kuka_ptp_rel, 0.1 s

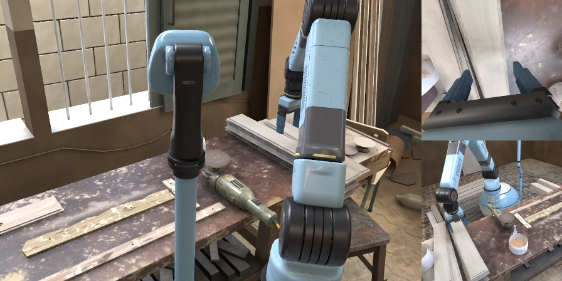R joints 0 33 2 98 -1 49 -45, 831 20 153, 0 0 -100, -74 67 0, 83. Camera -513 149 804, 87 10 -48, 14 -99 4

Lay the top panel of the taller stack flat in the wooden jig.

PTP_REL {A1 0.10, A2 0.47, A3 0.01, A4 0.13, A5 -0.02, A6 -0.59, A7 -0.08}
